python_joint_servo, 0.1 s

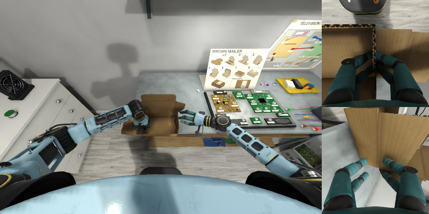R joints -1 49 -30 100 112 -35 -93, 439 -134 80, 39 82 -42, 1 45 89, 32, tips 19 -24 132, 19 24 131, -19 24 131, -19 -24 131. L joints 39 34 -70 100 45 -83 -31, 412 113 19, 6 -1 -100, 3 100 -1, 0, tips 18 5 131, 19 -10 131, -19 -7 131, -19 7 131. Torso joints 759. Base. Head 0 56. Camera 122 -1 667, 56 0 -83, 0 -100 0
right.servo_j([-0.022, 0.856, -0.528, 1.746, 1.951, -0.603, -1.629])
right.gripper.move(0.032)
right.move_thumb(0.019, -0.024, 0.132)
right.move_index(0.019, 0.024, 0.131)
right.move_middle(-0.019, 0.024, 0.131)
right.move_ring(-0.019, -0.024, 0.131)
left.servo_j([0.672, 0.588, -1.222, 1.739, 0.777, -1.449, -0.544])
left.gripper.move(0.000)
left.move_thumb(0.018, 0.005, 0.131)
left.move_index(0.019, -0.010, 0.131)
left.move_middle(-0.019, -0.007, 0.131)
left.move_ring(-0.019, 0.007, 0.131)
torso.move(0.759)
base.move(0.000, 0.000, 0.000)
head.move(-0.002, 0.980)

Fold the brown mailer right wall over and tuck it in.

right.servo_j([0.103, 0.910, -0.697, 1.834, 1.651, -0.484, -1.305])
right.gripper.move(0.033)
right.move_index(0.019, 0.026, 0.131)
left.servo_j([0.667, 0.591, -1.225, 1.738, 0.767, -1.437, -0.542])
left.move_thumb(0.019, 0.000, 0.129)
left.move_index(0.019, -0.002, 0.128)
left.move_middle(-0.019, 0.000, 0.128)
left.move_ring(-0.019, -0.001, 0.128)
head.move(-0.005, 0.979)
